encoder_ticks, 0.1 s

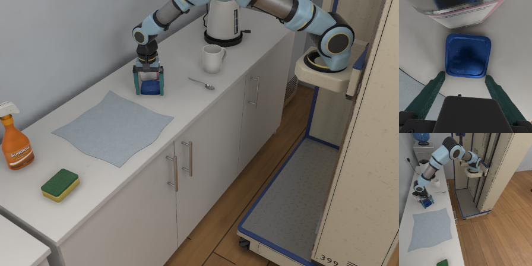R joints 49 57 -24 83 28 46 65, 433 -687 18, 0 0 -100, -52 85 0, 80. Torso joints 608. Camera 1472 211 934, -65 -42 -63, -55 84 1
2609,2698,1778,2994,2370,2568,2789,80,608

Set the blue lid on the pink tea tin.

2620,2702,1780,2991,2370,2565,2779,80,608
